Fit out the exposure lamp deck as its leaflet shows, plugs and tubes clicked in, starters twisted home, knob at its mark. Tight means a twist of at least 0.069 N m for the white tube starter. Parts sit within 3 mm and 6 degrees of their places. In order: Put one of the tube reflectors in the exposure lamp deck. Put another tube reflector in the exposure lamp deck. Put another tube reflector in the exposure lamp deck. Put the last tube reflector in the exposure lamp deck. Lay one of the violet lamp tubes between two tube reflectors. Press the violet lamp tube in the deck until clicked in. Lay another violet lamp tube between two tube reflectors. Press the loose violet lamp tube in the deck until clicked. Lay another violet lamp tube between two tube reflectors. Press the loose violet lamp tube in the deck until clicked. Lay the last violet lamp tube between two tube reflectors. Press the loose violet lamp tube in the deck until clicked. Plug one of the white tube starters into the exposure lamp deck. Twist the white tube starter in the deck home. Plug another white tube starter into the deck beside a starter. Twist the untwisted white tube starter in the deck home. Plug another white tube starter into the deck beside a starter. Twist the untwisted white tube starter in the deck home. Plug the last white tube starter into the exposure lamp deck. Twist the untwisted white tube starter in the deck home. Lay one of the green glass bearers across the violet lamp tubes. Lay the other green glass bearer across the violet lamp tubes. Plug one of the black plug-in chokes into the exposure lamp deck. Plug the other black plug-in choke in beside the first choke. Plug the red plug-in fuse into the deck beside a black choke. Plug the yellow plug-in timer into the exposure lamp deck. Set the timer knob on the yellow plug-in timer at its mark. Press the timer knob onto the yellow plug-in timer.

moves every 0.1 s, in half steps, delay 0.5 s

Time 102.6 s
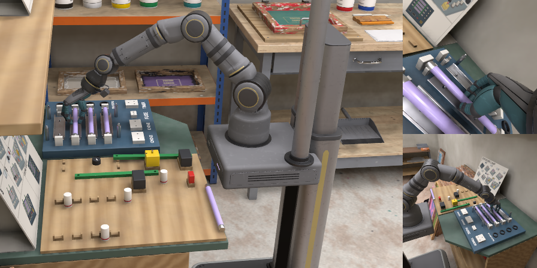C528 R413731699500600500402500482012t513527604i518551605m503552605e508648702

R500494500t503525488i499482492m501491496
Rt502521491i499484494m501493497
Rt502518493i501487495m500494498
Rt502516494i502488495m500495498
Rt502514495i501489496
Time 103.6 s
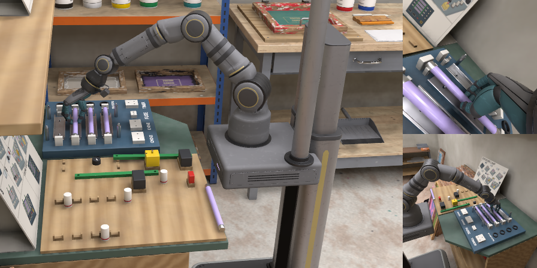C528 R413730699500600500402500482011t513528604i518551605m503552605e508647702

R499470498t500499500i501501500m500501500
R498450485t500498500i500502500m500502500
R495450446t500498500i500503500m500503500
R497466401t500494500i500505500m500505500
R507484360i500505500
R522494335
R541498329
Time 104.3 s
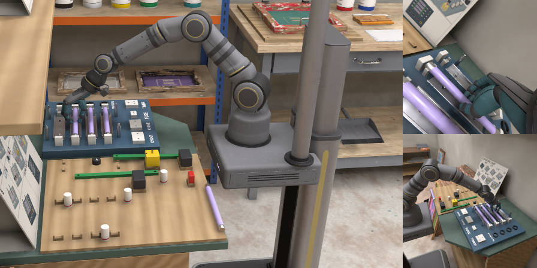C528 R413728698500600500402500482013t513526604i518552605m503553605e509646702

R560500328
R575500335
R586500340t500499501
R597498345
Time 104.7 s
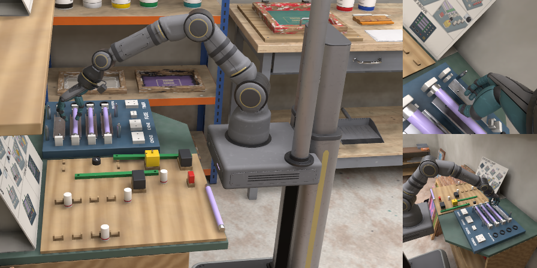C528 R413723686500600500402500482022t513522604i518557605m503557605e510644695

R606498350
R616498357
R625500364
R632500373
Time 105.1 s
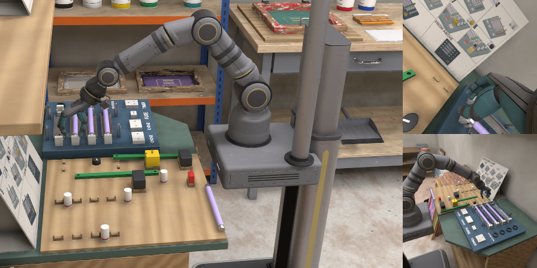C528 R422723655500600500402500482025t513520604i518559605m503558605e517640677

R640500381
R647498392
R655498401
R660500413
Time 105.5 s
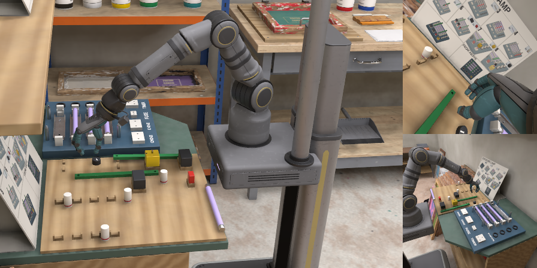C528 R437723634500600500402500482026t513520605i518559605m503558605e526638668

R665500422
R667500438
R667500452
R660498469
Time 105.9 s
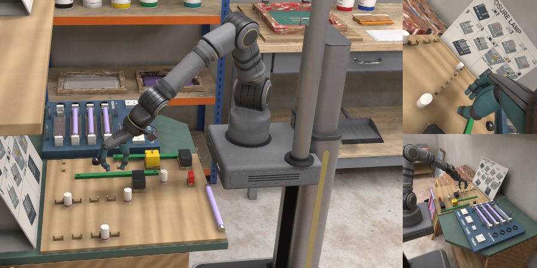C528 R462723612500600500402500482026t513520605i518559605m503558605e542635661

R649498482e542490527
R635500497
R620502505
R597512512
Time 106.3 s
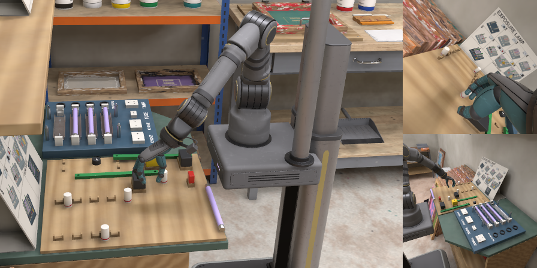C528 R485723601500600500402500482026t513520605i518559605m503558605e551634661

R573524514
R545534511
R520536508
R507526504
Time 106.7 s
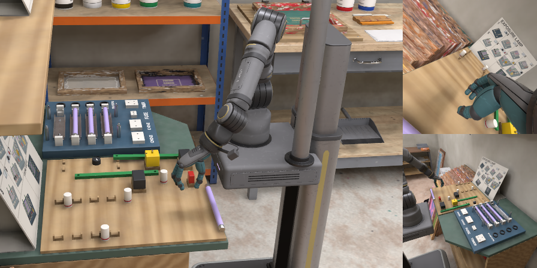C528 R510723596500600500402500482026t513520605i518559605m503558605e558632666

hold
hold
hold
R498500501
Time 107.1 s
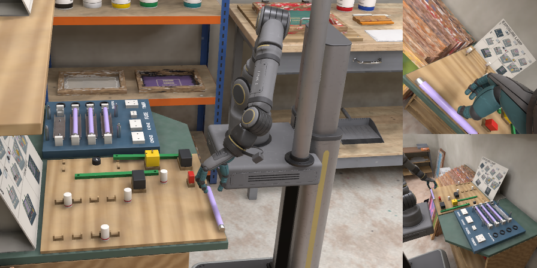C528 R524727598500600500402500482026t513520605i518559605m503558605e561632667

hold
hold
hold
hold
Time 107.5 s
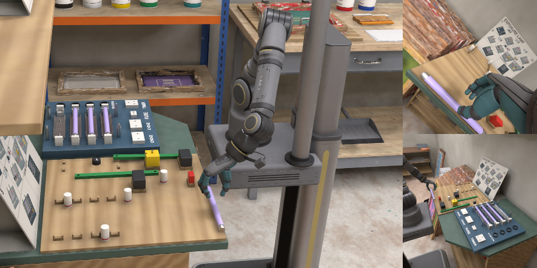C528 R525729598500600500402500482026t513520605i518559605m503558605e562633666

R497498503
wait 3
R499514504
R499530504
R499542504
R499544504
R499538504
R499530504
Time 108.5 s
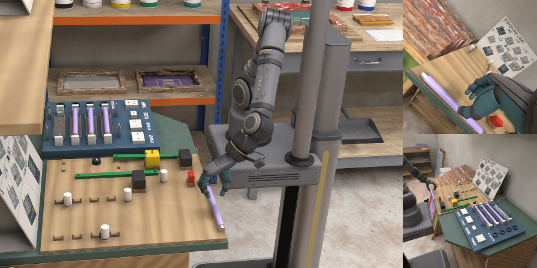C528 R525729598500600500402500482026t513520605i518559605m503558605e562633666

hold
R498508501
hold
hold
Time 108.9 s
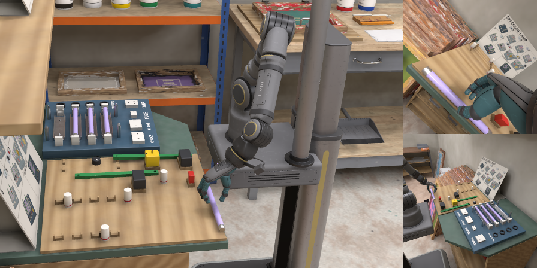C528 R525736599500600500402500482026t513520605i518559605m503558605e564635661

hold
Rt500504500i500498500m500498500
R499500502t500506500i500496500m500495500
Rt500506500i500496500
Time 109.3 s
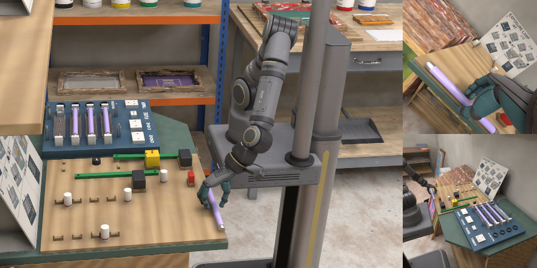C528 R525739599500600500402500482026t513520605i518559605m503558605e565636660

Rt500505500i500496500m500495500
R498500501t500505500i500496500m500495500
R498496501i500496500
R498478501t500504499i500499500m501499500
R496454501t501509497i499497499m501498499
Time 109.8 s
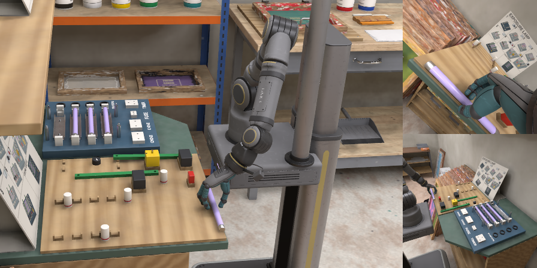C528 R525739599500600500402500482019t513524605i518556605m503555605e565636660

R484424497t501514495i499494498m501497498
R466402494i499493497m500495497
R426402490t501513496i500491497m500493497
R383418488
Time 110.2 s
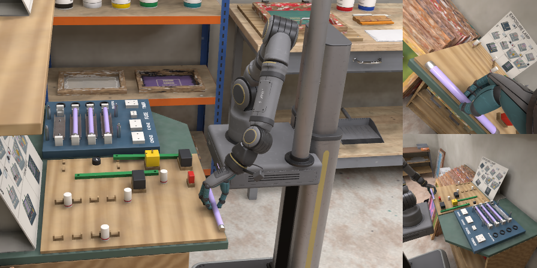C528 R525739599500600500402500482013t513526605i518552605m503552606e565636660

R345448495m500494498
R325472506
R317490524
R317496539
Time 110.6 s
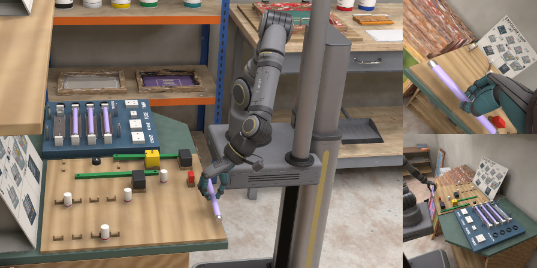C528 R523729598500600500402500482011t513529604i517553605m504552605e561633666

R319498554
R323498566
R328500578
R333500590
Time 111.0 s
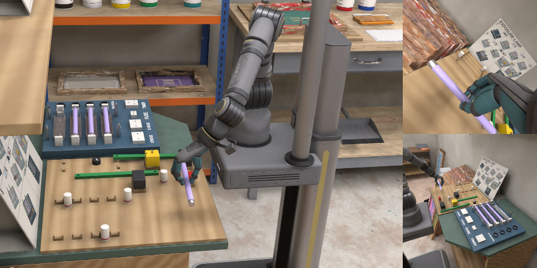C528 R499719597501600500402501482011t513528605i518552605m503552605e553633665

R340500600
R346498610
R353498619
R359498627
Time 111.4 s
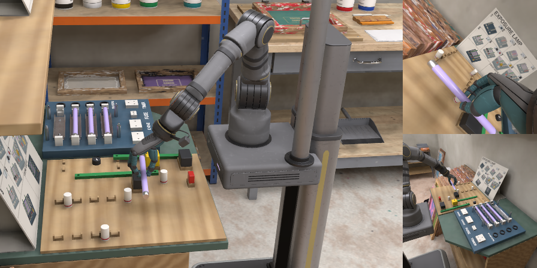C528 R473719604501600500402501482011t513528605i518552605m503552605e546634661

R367498635
R373498643
R382500650
R391500655
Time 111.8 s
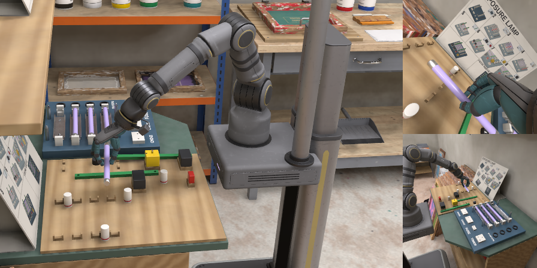C528 R444719621501600500402501482011t513528605i518552605m503552605e529638663

R402498658
R414498660
R428498656
R443500646
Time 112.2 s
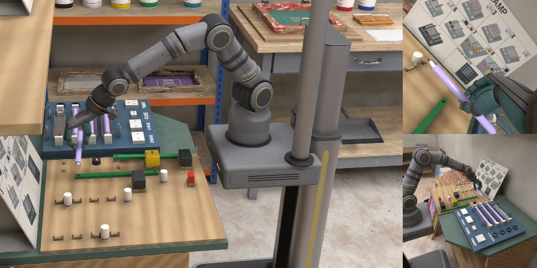C528 R425719639501600500402501482011t513528605i518552605m503552605e519641669

R461500635
R474500620
R488506601
R497516580
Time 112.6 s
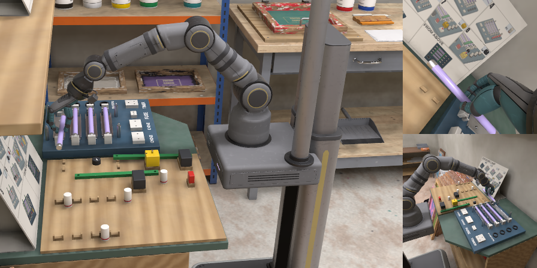C528 R409718663501600500402501482011t513528605i518552605m503552605e508647681

R499526552
R500532527t500514496
R499526510
R501516502
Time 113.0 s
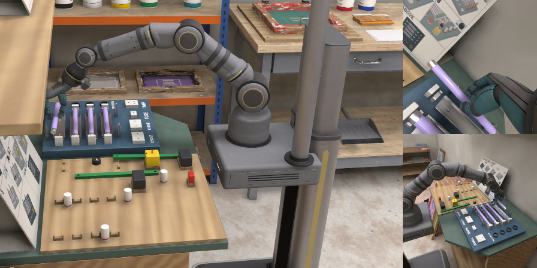C528 R401719688500600500402500482011t513528605i518552605m503552605e501653694

hold
hold
hold
hold
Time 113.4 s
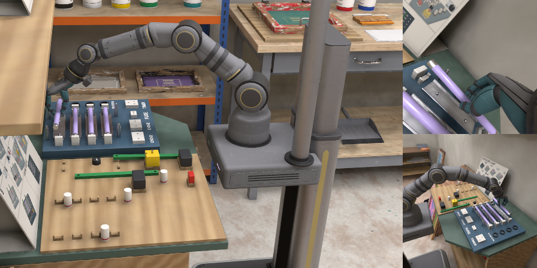C528 R400723696500600500402500482011t513528605i518552605m503552605e501655698

hold
hold
hold
hold
R502498501
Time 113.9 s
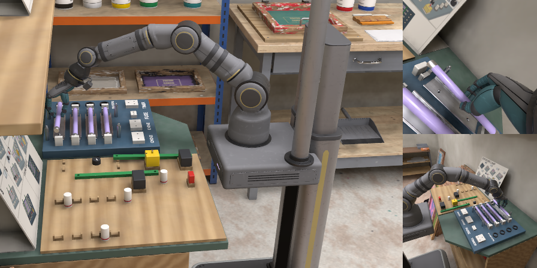C528 R400724697500600500402500482011t513528605i518552605m503552605e500655698

hold
hold
R500500500
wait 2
R502516501502496501500
R502532501504494501500
R502538501
R502534501
R500522500
hold
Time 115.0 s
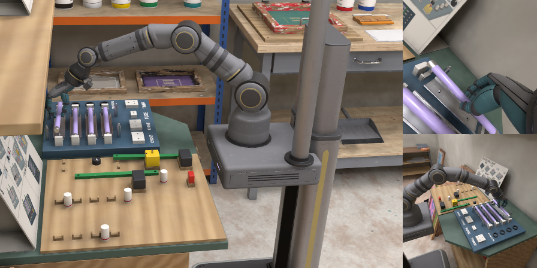C528 R401724696500600500402500482011t513528605i518552605m503552605e501655698

hold
hold
hold
R500502500t500507498i500496499m500497499
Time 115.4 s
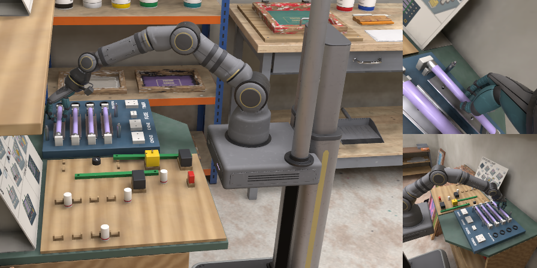C528 R401730697500600502402500480011t513528605i518552605m503552605e500656698

Rt501500500i500499500m500499500
R500496500498502499500t500499500i500501500m500501500
R500488500496504499500t500499500i500502500m500502500
R500480500496506499500t500498500i500503500m500503500
R500478500t500498500i500503500m500503500
R500482500t500496500
R500490500500500500500i500501500m500501500
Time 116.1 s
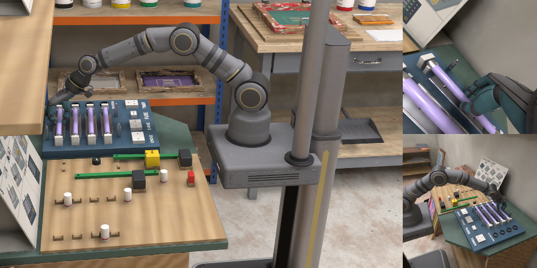C528 R401730697499600502402500480013t513527605i518552605m503552605e499657698

R500496500t500499499i500499500
hold
hold
hold
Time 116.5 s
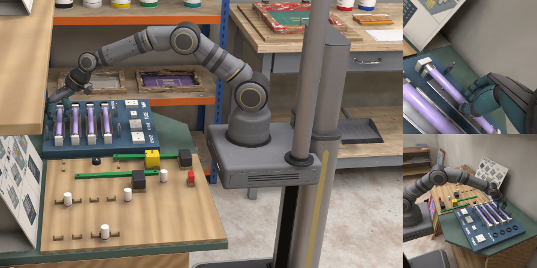C528 R401728696500600500402500482019t513524605i518556605m503556606e500656698

R502498501t500504500i500496500m500494500
R500496500
Rt500504500i500495500m500494500
Rt500504500i500495500m500495499
R500500500t500504500m500497500
R501502502t500504500
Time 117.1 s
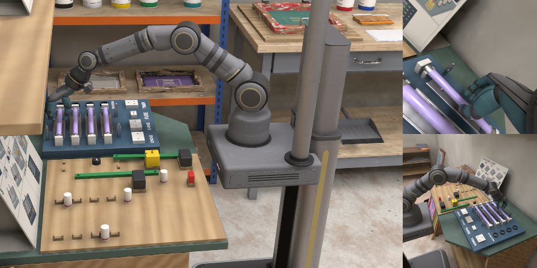C528 R401727696500600500402500482019t513523604i518555605m503556606e500655698

R501506502t500509497i499493498m500496499
R499508502t499501500i500499500m500499500
R500514500t500507497i499495498m500497498
R500520500t500498502i500502501m500502501
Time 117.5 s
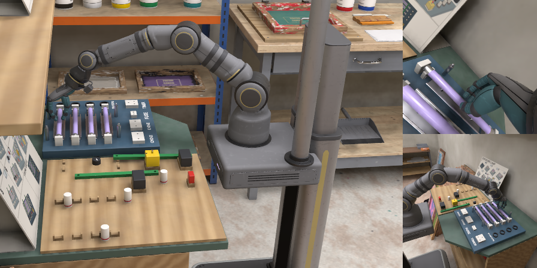C528 R401727696500600500402500482008t513528604i518549605m503548605e500655698

R502526501t500498501
R502530501m500503502
R502532499t501503499i500497499m500501501
R504530499
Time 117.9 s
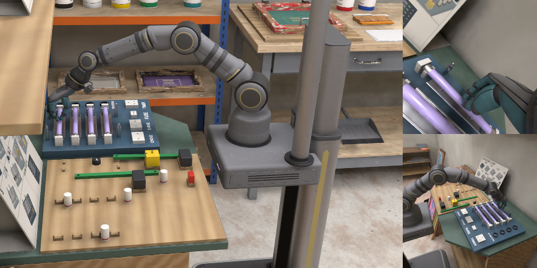C528 R401727696500600500402500482000t513533603i518545605m503545605e500655698

R502522499
R502514499
R502506501
R502500501
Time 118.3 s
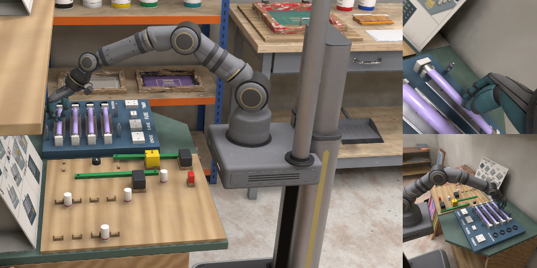C528 R400728696498600500402498482000t513533604i517546605m503545603e500656698

hold
Rt500503499m500500501
hold
Rt500501499i500499499
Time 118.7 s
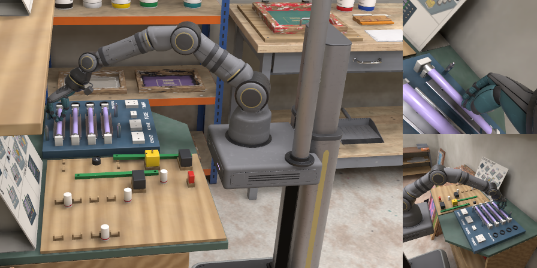C528 R401728696499600500402499482000t513534604i518545605m503545603e500656698

hold
Rt500499500i500501500m500501501
Rt500498501
R502506499t500494501i500505501m500505501
R502510499t500490501i500509501m500509501
R501514498t500490501i500509501m500510502
R500514500m500508501
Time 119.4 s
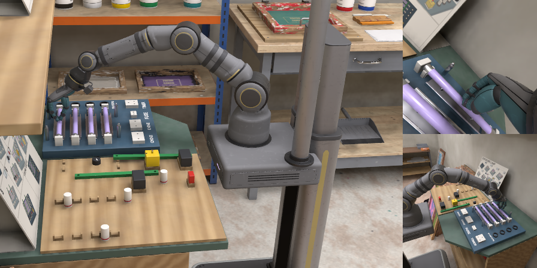C528 R401727696500600500402500482000t513534603i518545605m503546604e500656698

R499512502i500503500m500503500
R499508502
hold
R500502500
hold
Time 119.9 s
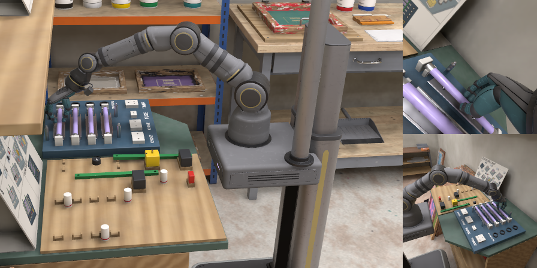C528 R401729696500600500402500482016t513525604i518554606m503554605e500656698

hold
hold
Rt500504500i500497500m500497500
Rt500505500i500495500m500495500
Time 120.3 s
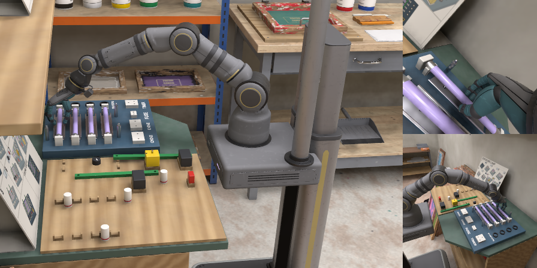C528 R401731696500600500402500482020t513523605i518556605m503556605e499657698

R500500500m500495500
Rt501511497i500493498m500497499
Rt502521492i499486495m500494497
Rt503524490i499485494m501493497
Rt502520492i499487495m501494497
hold
Rt502518493
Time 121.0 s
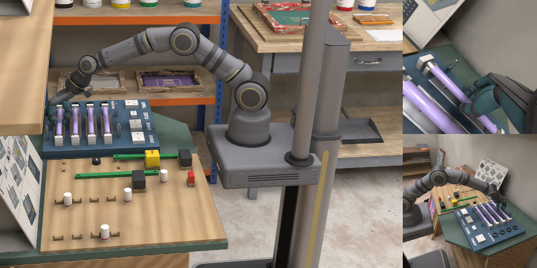C528 R401730696500600500402500482013t513527605i518552606m503553606e499657698

R500498500t502517494i500488496m500494498
R500496500t502516494i500489496m500495498
R500494500
Rt501514495i500490496
R500494500t501513496i500491497
Rm500496499
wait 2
R500496500t501507498i499496499m500498499
R500492500t500500499i500499500m500500499
R501470498t500499500i500501500m500501500
R503446490t500499500i500501500m500502500
R513436458500498500500t500498500i500503500m500503500
R522442419500496500500t500492500i500508500m500508500
R533462378500492500500t500491500i500508500
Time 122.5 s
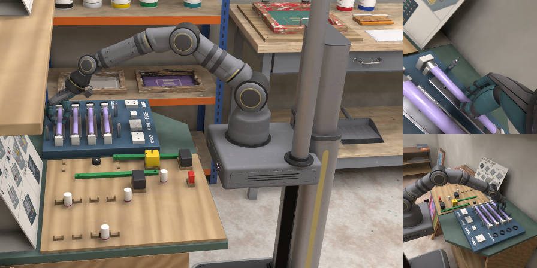C528 R401730696500600500402500482012t513528605i518552606m504553605e499656698

R539480351500490500500
R543494337500488500500
R545498332501486498500t500499500
R545500330501486498500
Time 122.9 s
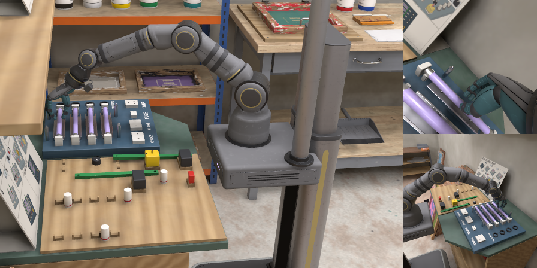C528 R402723693500600500402500482016t513526604i518554606m504555605e502652695

R545498330500486500500
R545500330498486499500
R545498330498484499500
R544500334500486500500
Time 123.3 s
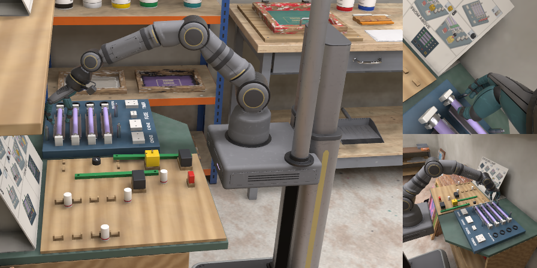C528 R408719670499600500403499476031t512518604i518561606m504561605e507647685

R542500339500486500500
R539500351500488500500
R535500362500490500500
R531498378500492500500
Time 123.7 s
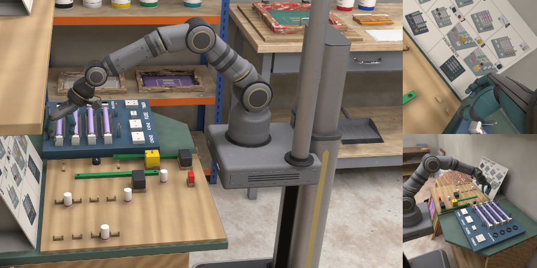C528 R415719642500600500405500469031t512518605i518561606m504561605e510647673

R529500392500492500500
R525508411
R518518432498496501500
R511526457
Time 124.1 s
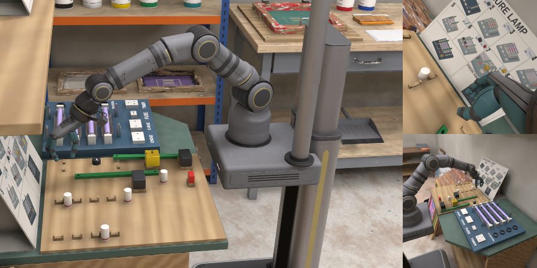C528 R421719616500600500408500462031t512518605i518561606m504561605e511651662

R504532478
R502522492
R500514500
hold
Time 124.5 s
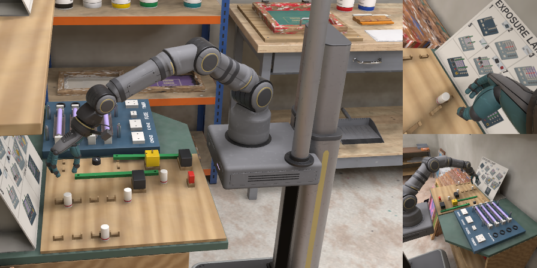C528 R426720600500600501409501458031t512518605i518561606m504561605e512655656

hold
hold
hold
hold
